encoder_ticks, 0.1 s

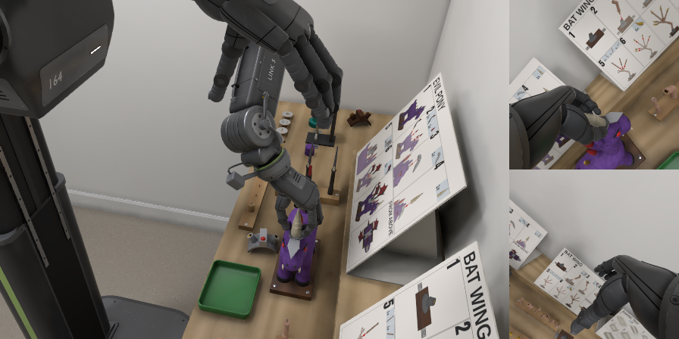R joints -14 134 31 115 105 -55 50, 490 -243 603, 0 0 -100, 100 0 0, 81, tips 13 -10 103, 18 89 104, 3 90 105, -11 90 102, -24 88 86. L joints 86 12 -121 98 38 -62 105, 505 -22 228, 0 0 -100, -99 11 0, 20, tips 15 -22 104, 20 -56 105, 5 -53 105, -8 -33 49, -18 -34 44. Torso joints 884. Base. Camera 555 -587 796, -17 77 -62, 97 23 2
1884,3572,2399,3351,3243,1428,2615,81,13,-10,103,18,89,104,3,90,105,-11,90,102,-24,88,86,3032,2182,668,3158,2481,1347,3244,20,15,-22,104,20,-56,105,5,-53,105,-8,-33,49,-18,-34,44,884,0,0,2048

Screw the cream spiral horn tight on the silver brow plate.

1885,3572,2401,3348,3247,1425,2611,81,13,-10,103,18,89,104,3,90,105,-11,90,102,-24,88,86,2993,2148,720,3121,2521,1204,3343,19,15,-22,104,20,-56,105,5,-54,105,-8,-34,49,-18,-34,44,882,0,0,2048
